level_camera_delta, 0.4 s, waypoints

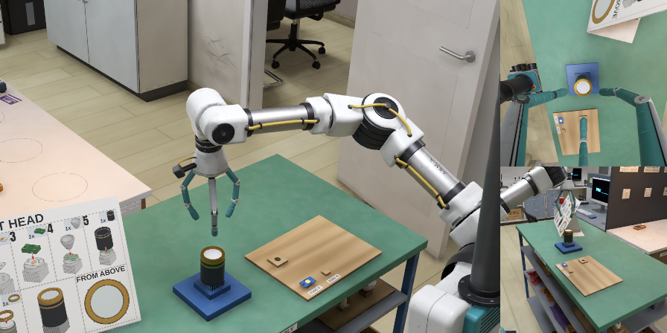R -45 942 1346, 5 100 6, -13 -5 99, 72, tips 0 -42 199, 36 22 199, -37 21 199. Base. Camera 1170, 2 51 86, 100 -4 0

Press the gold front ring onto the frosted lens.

done
